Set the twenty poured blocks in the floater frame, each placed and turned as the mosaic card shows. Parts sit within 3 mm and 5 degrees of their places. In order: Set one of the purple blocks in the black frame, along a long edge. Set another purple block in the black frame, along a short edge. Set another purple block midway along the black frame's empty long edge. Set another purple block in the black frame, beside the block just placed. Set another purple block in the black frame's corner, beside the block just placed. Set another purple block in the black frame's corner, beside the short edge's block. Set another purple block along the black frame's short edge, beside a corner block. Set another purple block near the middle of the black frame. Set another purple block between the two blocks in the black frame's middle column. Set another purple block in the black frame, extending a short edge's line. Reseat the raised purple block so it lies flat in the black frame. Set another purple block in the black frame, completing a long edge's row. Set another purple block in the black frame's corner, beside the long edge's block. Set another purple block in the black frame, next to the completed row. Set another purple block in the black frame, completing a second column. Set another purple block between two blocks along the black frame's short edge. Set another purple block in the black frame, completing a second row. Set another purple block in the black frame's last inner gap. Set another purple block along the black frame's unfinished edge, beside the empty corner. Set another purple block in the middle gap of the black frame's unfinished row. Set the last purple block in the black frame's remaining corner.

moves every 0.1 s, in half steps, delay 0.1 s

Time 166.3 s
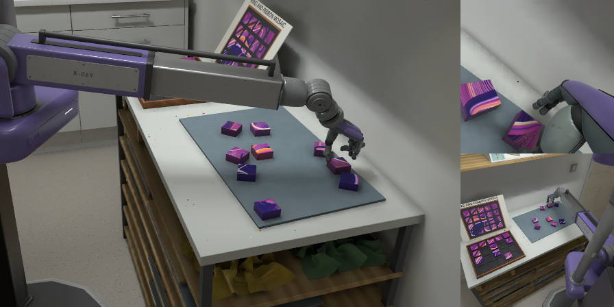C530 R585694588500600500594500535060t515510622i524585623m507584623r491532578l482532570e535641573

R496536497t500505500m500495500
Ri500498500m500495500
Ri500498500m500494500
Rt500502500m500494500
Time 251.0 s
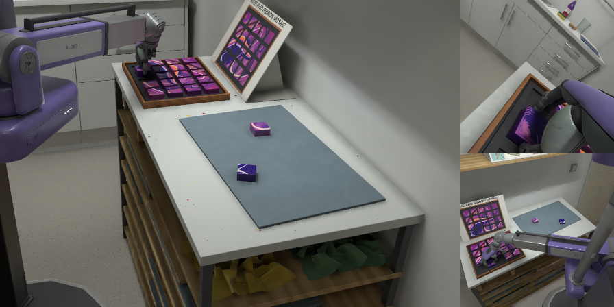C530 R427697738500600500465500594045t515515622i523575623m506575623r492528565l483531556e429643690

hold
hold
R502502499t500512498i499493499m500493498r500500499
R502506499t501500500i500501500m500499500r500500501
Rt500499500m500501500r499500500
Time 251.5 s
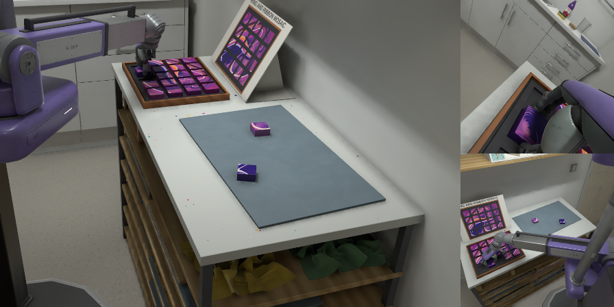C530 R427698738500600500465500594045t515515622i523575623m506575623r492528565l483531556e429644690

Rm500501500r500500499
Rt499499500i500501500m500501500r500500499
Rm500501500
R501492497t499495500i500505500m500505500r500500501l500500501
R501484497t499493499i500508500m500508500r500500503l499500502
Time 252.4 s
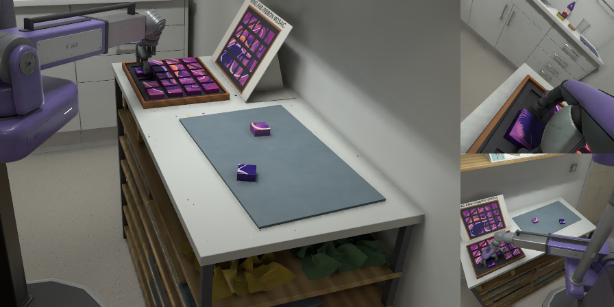C530 R427693737500600500465500594062t515508622i523585623m506585623r491530572l482531564e430638689

R553474448500502500500r500501503l500500505
R576480426r500501502l500501505
R590486411500502500500
R596492405l500501502
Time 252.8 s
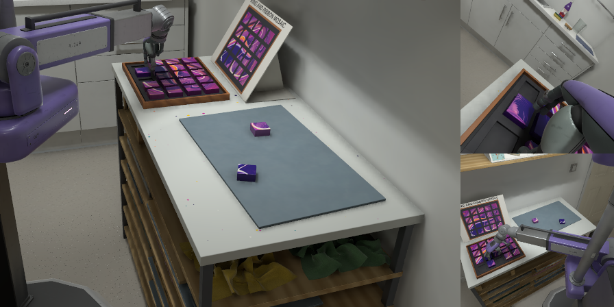C530 R439688726500600500466500594060t515510622i523585623m506585623r491532578l482532569e441635677

R597496403500502500500
R599498402
R597498403
R600500403497502499500
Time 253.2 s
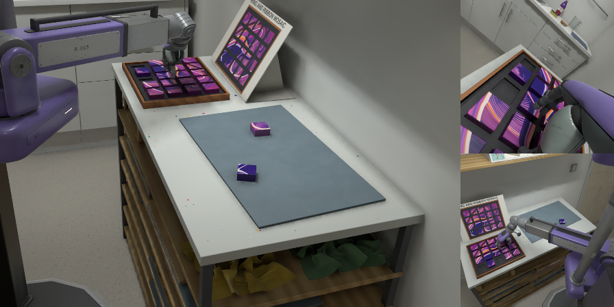C530 R459687707500600501467499594060t515510622i523585623m506585623r491532578l482532570e457635660

R598500404
R598500404
R599498402500502500500
R599498402
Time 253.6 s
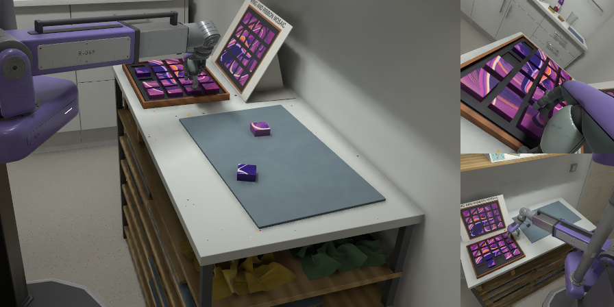C530 R479687687500600500468499595060t515510622i523585623m506585623r491532578l482532570e474635644

R598498404497502499500
R600498403497502499500
R600498403
R597500403499502498500
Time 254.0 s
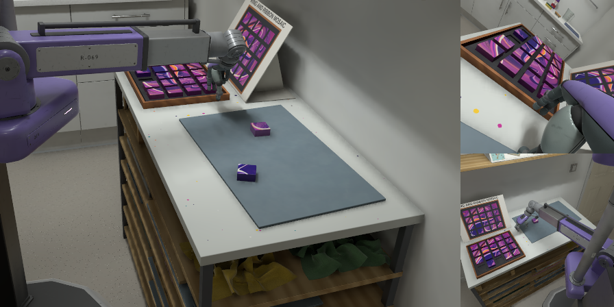C530 R500687668499600501469499595060t515510622i523585623m506585623r491532578l482532570e492635628

R594502406499504498500
R591504408
R582508418
R572512428
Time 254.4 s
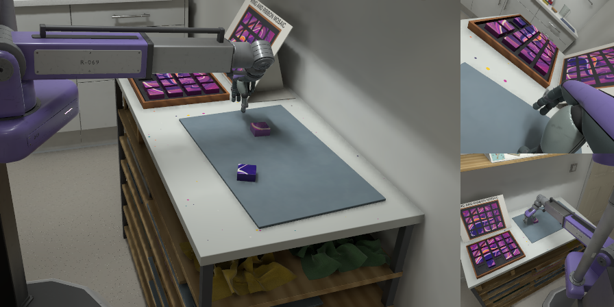C530 R519688649500600501471499596060t515510622i523585623m506585623r491532578l482532570e509636613

R556516444
R541516459499502498500
R524516473
R512514484
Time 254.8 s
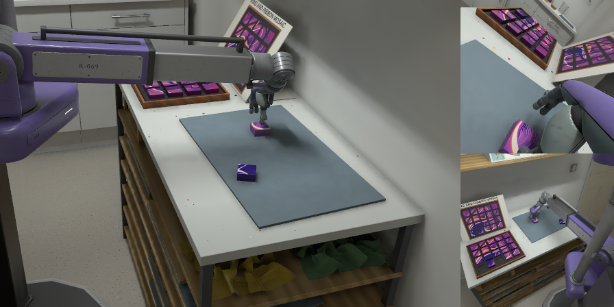C530 R530692639500600501472499596060t515510622i523585623m506585623r491532578l482532570e518639606

hold
hold
hold
hold
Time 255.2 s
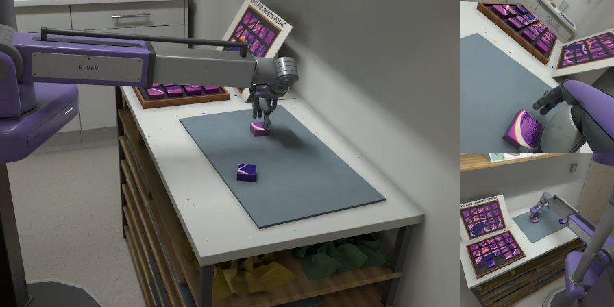C530 R531693638500600500472500596060t515510622i523585623m506585623r491532578l482532570e518640605

hold
R497498499
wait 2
R496518500t500503500i500497500m500496500
R495538498t500505500i500495500m500495500
R497532499m500495500
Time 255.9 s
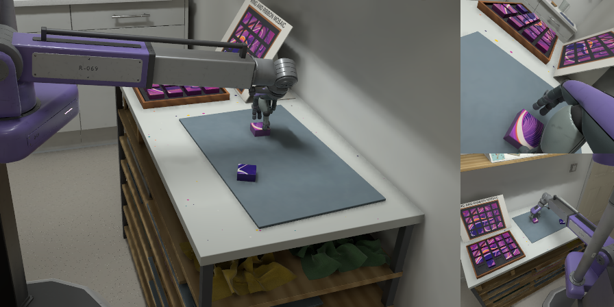C530 R531697638500600500472500596055t515512622i523583623m506582623r491532578l482532570e518643605

Ri500496500m500495500
R497498499t500502500i500496500m500494500
Rt500502500i500495500m500494500
Rt500498500i500495500m500499500
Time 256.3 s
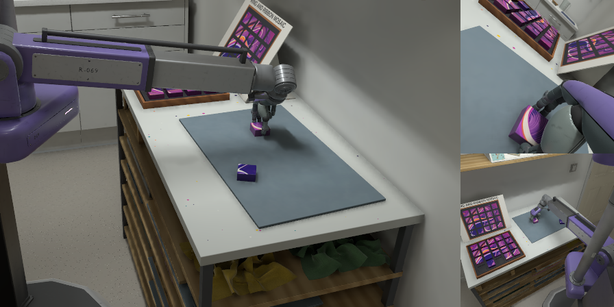C530 R531699638500600500472500596048t515514622i523577623m506577624r491532578l482532570e518645605

Ri500495500
Rt500506499i500498500m500496499
Rt501517497i500496499m500491497r500499496l501499498
Rt502525495i499491499m500487497l501499496
Rt502524495i499489499m500487497r500499496l502499496
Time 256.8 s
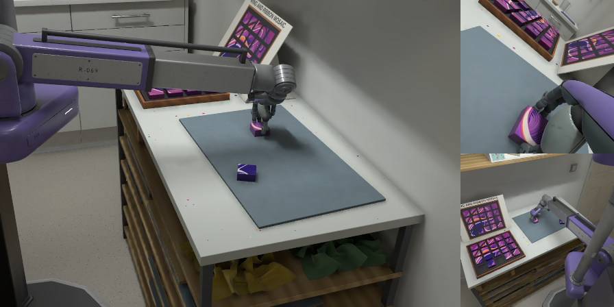C530 R531699638500600500472500596045t515515622i524576623m506576623r491531576l482531568e518645605

Ri499488498m500486496r500499496l502500496
R499492498t502524494i499488498r500499496l502500496
R499480498r500499496l501499496
R499462498i499489499r500499496l500499496
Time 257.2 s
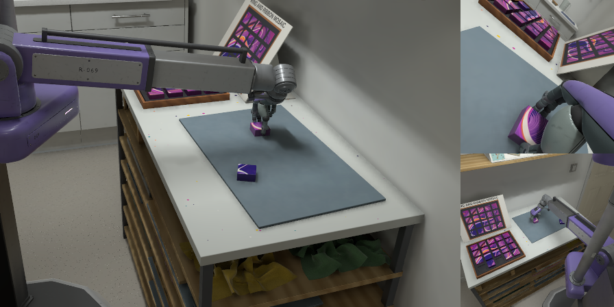C530 R531698638500600500472500596045t515515622i524575623m507575623r491530572l484531562e518644605

R499442498r500499496l500499496
R499444498
R499466498r500499496l501500498
hold
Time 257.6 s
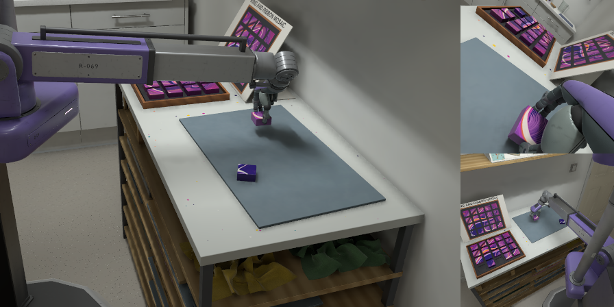C530 R531689638501600500472500596045t516516622i524575623m507575623r492529569l484530558e518636605

Rr500500496l500501499
hold
R496496500
R483490511500506500500r500500496
R466484526500514500500
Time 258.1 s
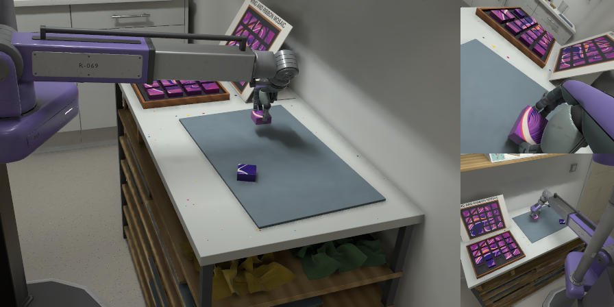C530 R530688639500600500473500596045t516516622i524575623m507575623r492529566l483531557e517636606

R441482546500524500500
R420484565500534500500
R404490579500542500500
R396494585502544499500
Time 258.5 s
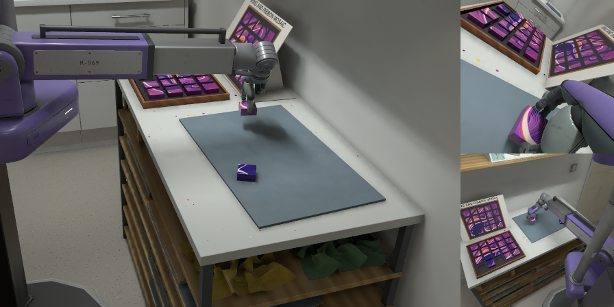C530 R516686651500600499495501600045t516516622i524575623m507575623r492529564l483531556e497633614

R396496588502544499500
R396496588502546499500
R394496589500546500500
R396496588502546499500
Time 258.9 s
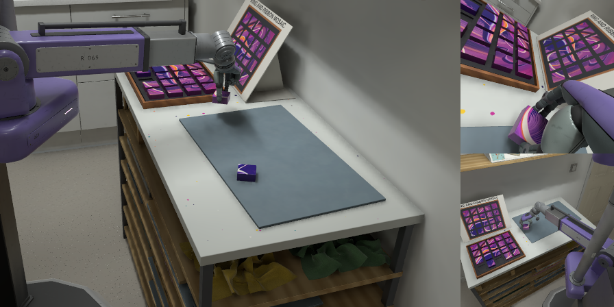C530 R495685669500600499527501596045t516516622i524575623m507575623r492529564l483531556e469633628

R397498587502544499500
R397498587503544501500
R396498588503546501500
R397498587502546499500
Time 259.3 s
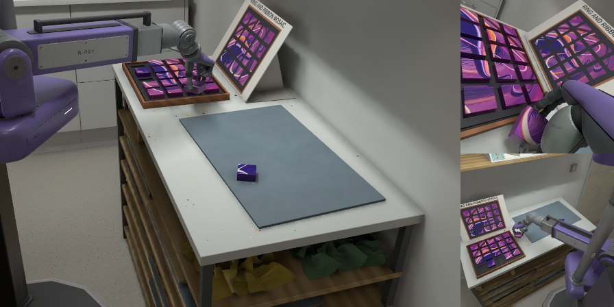C530 R474685687500600500556500583045t516516622i524575623m507575623r492529564l483531556e444633644

R397498587500546500500
R399498586501544502500
R399500586503544501500
R402502582503544501500
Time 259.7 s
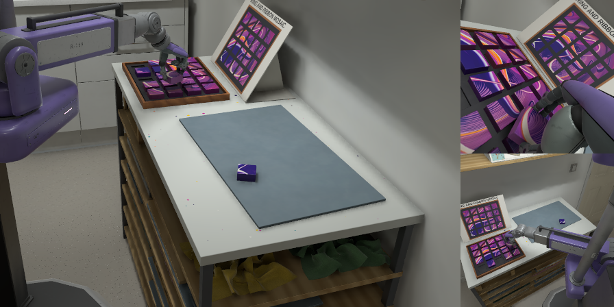C530 R453686705500600500579500562045t516516622i524575623m507575623r492529564l483531556e421633662

R411508575500540500500
R422512566500534500500
R440514552501526502500
R454516537501520502500
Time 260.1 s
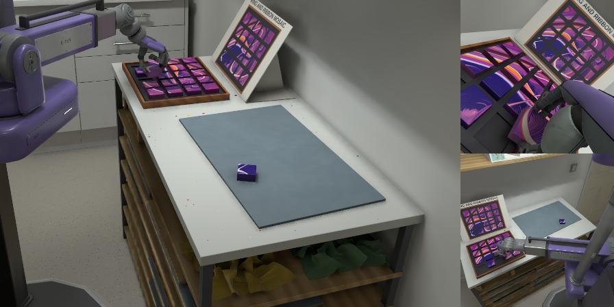C530 R437688718501600500591499541045t516516622i524575623m507575623r492529564l483531556e405635679

R471516523501514502500
R485514510
R495506503
R500500500500500500500
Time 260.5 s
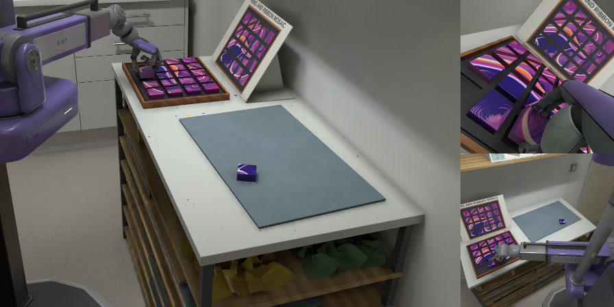C530 R433691722500600500594500535045t516516622i524575623m507575623r492529564l483531556e401638684

hold
R501498497
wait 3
R503500498
hold
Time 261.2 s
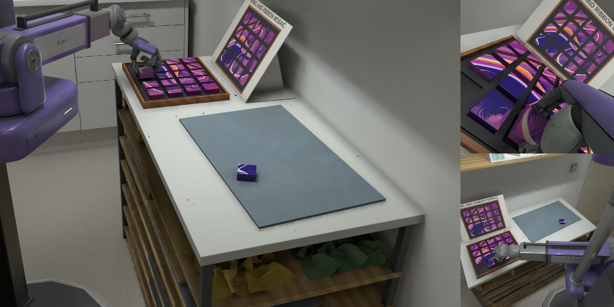C530 R433691722500600500594500535045t516516622i524575623m507575623r492529564l483531556e401638684

hold
hold
R501508497500502500500
R501520497
R501524497
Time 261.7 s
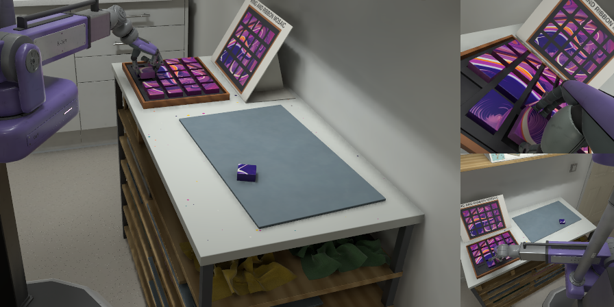C530 R433692722500600500594500534045t516516622i524575623m507575623r492529564l483531556e401639684

R501520497
R501514497
R499512498
hold
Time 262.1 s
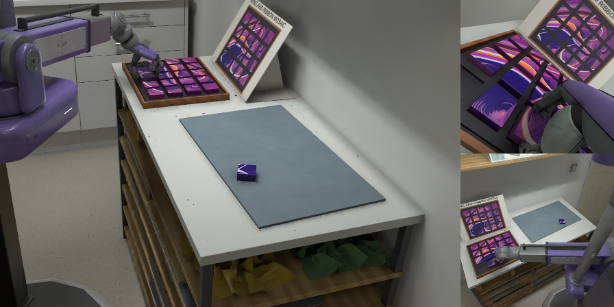C530 R433697722500600500594500534045t516516622i524575623m507575623r492529564l483531556e401643684

hold
hold
R501502497t501518497i499492499m499490498r500500499
R501506497t500506499i500497499m500497499l501500500
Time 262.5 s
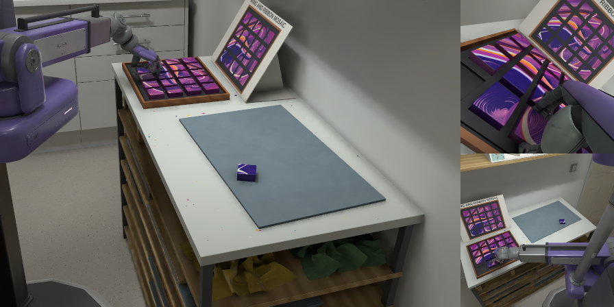C530 R433698722500600500594500534045t516515622i524575623m506575623r492529564l483531556e401643684

Rt500499500i500501500m500501500r499500500l500500499
Rr499500500l500500501
Rt500499500i500501500m500501500r500500499l500500501
R499500498i500501500m500502500r501500500l500500501
R499496498t500497500i500503500m500504500
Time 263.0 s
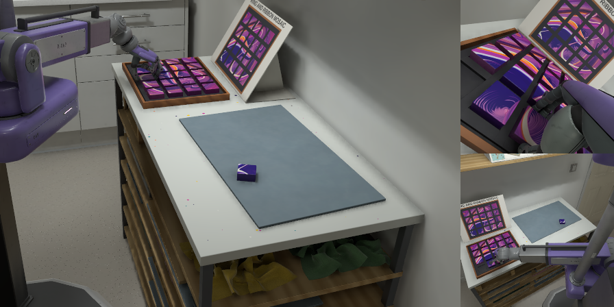C530 R433698722501600500594499534048t516513622i524577623m506576623r492529565l483531556e401644684

R501488497t500496499i500506500m500508500r500500503l500500502
R502476499t500498500i500505500m500508500r499501507l500500508
R502470499t499501500i500503500m500508500r499501505l500499508
R501478497t499503500r500501503l500501507
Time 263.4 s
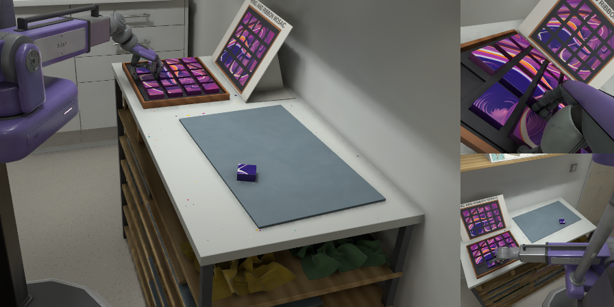C530 R433695722500600500594500534057t515510622i524582623m506582623r492529569l482531561e401641684

Rm500501500r500501503l500501503
Rt500501500m500498500r500501503l500501502
Ri500499500m500497500r500501503l500501502
Rr500501503l500501502
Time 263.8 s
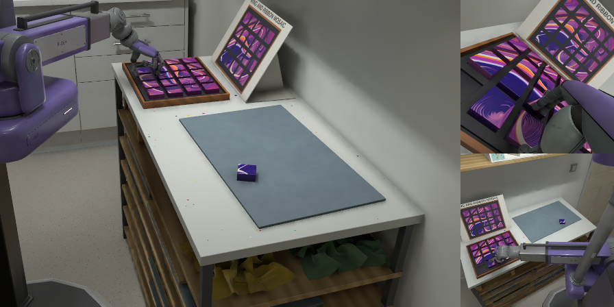C530 R433693722500600500594500534056t515513622i524583623m506584623r492531574l482531566e401640684

R507492492500498500500t500497500i500502500m500502500r500501503l500501502
R520480478500494500500i500503500m500502500r499500503l500501505
R537472456500490500500t500498500
R559472433500484500500
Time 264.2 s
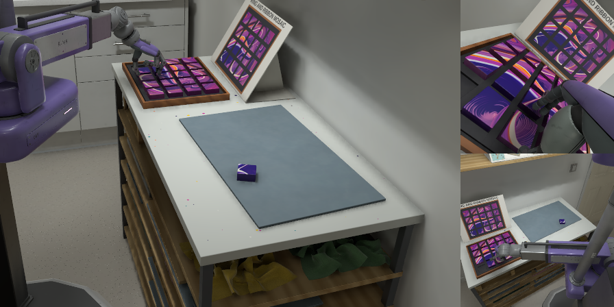C530 R437690717500600500593500537060t515510622i524585623m506585623r491531578l482532570e405637679

R574478415500478500500
R583486401500476500500
R584492396500474500500
R583496394500474500500
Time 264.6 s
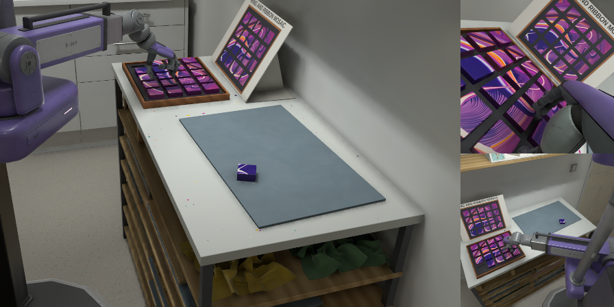C530 R453687699500600500585500553060t515510622i524585623m506585623r491531578l482532570e419634659

R581498391500474500500
R580500389500474500500
R578498386502474499500
R577498384499474498500
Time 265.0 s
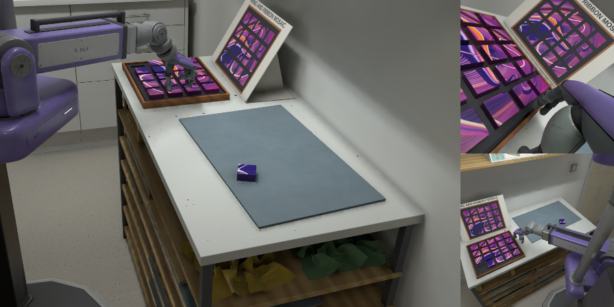C530 R469687677499600500574500567060t515510622i524585623m506585623r491531578l481532570e435634637

R574498381499474498500
R574500381499474498500
R572500378499474498500
R569498377497474499500
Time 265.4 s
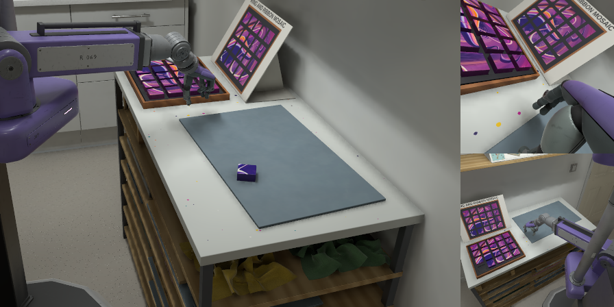C530 R485688653500600501560500580060t515510622i524585623m506585623r491531578l481532570e450634615

R564498377498474501500
R563498375500474500500
R562500372499474498500
R560500368497474499500
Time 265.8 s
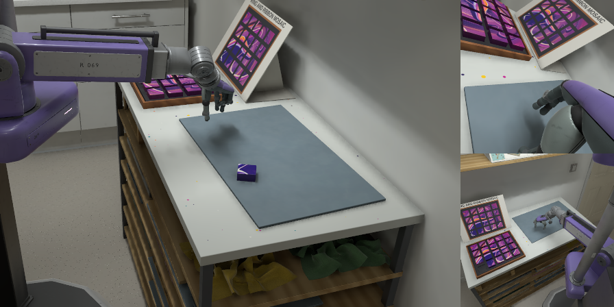C530 R498687628500600501545499589060t515510622i524585623m506585623r491531578l481532570e465634594

R557498368497474499500
R555498369498474501500
R550500372498474501500
R546504374497474499500
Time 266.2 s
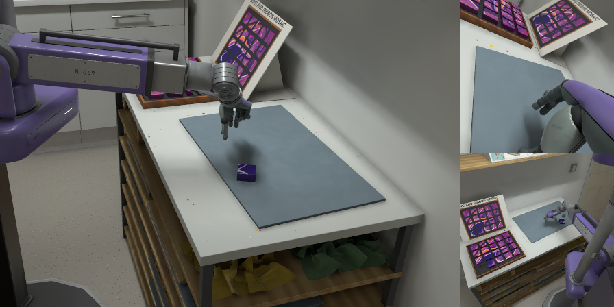C530 R509687602500600501528499596060t515510622i524585623m506585623r491531578l481532570e480635572

R543506380497476499500
R537512390498478501500
R528516411498482501500
R522518428498486501500
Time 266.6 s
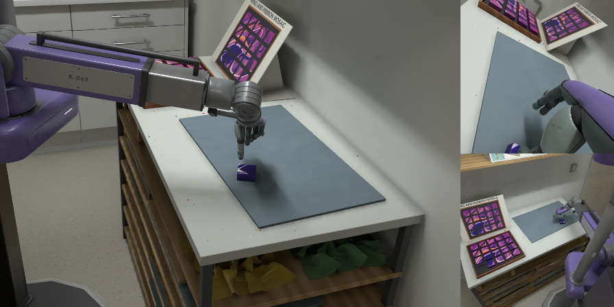C530 R517690580500600501512499599060t515510622i524585623m506585623r491531578l481532570e492637553

R512518452497490499500
R506516474
R502512487498498501500
hold
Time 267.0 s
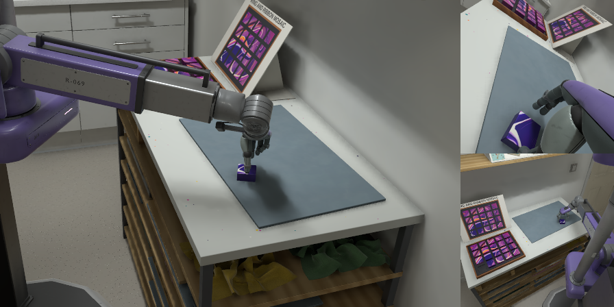C530 R520693573500600501508499600060t515510622i524585623m506585623r491531578l481532570e496640548

hold
hold
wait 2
R496498500
hold
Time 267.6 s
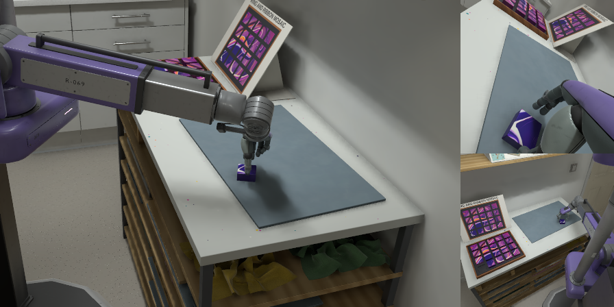C530 R519694573500600500508500600060t515510622i524585623m506585623r491531578l481532570e496640548

hold
hold
R497520499t500504500i500498500m500497500
R497538499500498500500t500505500i500496500m500495500
R497532499
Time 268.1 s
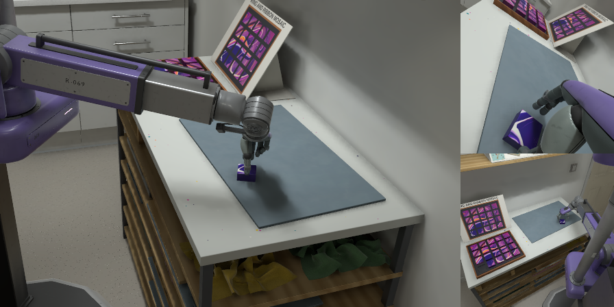C530 R519696573500600500507500600057t515512622i524584623m506583623r491531578l481532570e496643548

Ri500496500m500495500
Ri500496500m500495500
Rt500502500i500496500m500495500
Rt500498500i500496500m500501500
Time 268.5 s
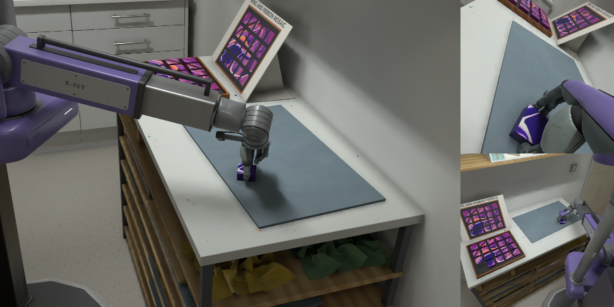C530 R519699573500600500507500600049t515515622i524579623m506578623r491531578l481532570e496645548

Ri500495500m500501500
Ri500495500
Rt501509499m500495500r500500498l501500499
Rt502519497i499493499m500490498r501499496l501499496
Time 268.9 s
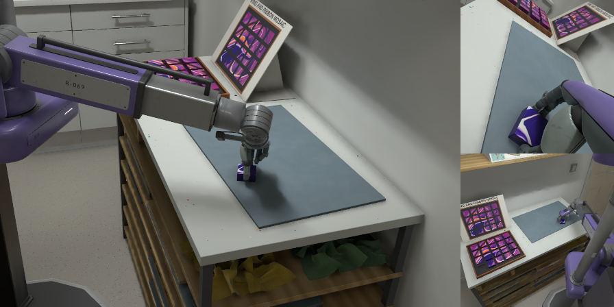C530 R519699573500600500507500600050t515512622i524575623m506578623r491531578l481532570e496645548

Rt502526494i498490498m500488497l502499496
Ri498488498r500499496l502499496
R499492498t502524494i499486498m499488497r500499496l502500496
R499480498r500499496l501499496
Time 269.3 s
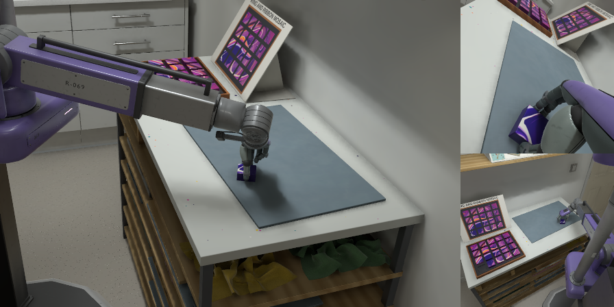C530 R519699573500600500507500600045t515516622i523576623m507576623r492530575l483531566e496644548

R499462498r500499496l501499496
R497444499r500499496l501499496
R497446499t501524494r500499496
R497468499r500499496l500500498
